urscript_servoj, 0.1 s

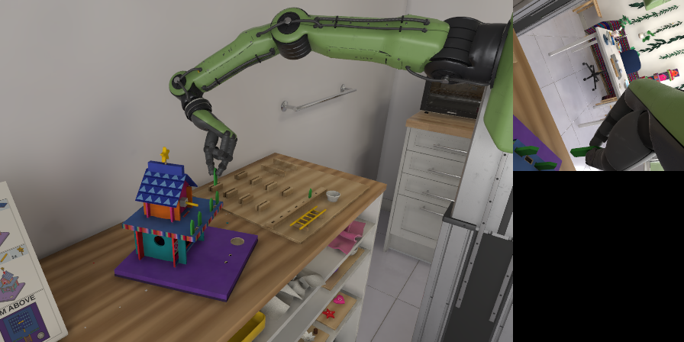R joints -56 102 48 94 2, 340 -565 1101, 48 24 -84, -29 95 11, 0, tips 15 37 124, 16 53 126, 6 43 73, -10 40 65. Torso joints 836. Base. Camera 925 -20 1439, -74 -55 -39, -60 80 3
servoj([-0.9807, 1.7862, 0.8352, 1.6359, 0.0280])
rq_move(255)
set_thumb([0.015, 0.037, 0.124])
set_index([0.016, 0.053, 0.126])
set_middle([0.006, 0.043, 0.073])
set_ring([-0.010, 0.040, 0.065])
set_torso([0.836])
set_base([0.000, 0.000, 0.0000])

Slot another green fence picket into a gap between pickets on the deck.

servoj([-1.0464, 1.8296, 0.7936, 1.6591, -0.0115])
set_thumb([0.015, 0.039, 0.124])
set_index([0.017, 0.051, 0.125])
set_middle([0.006, 0.043, 0.072])
set_ring([-0.010, 0.040, 0.064])
set_base([0.000, 0.000, -0.0002])
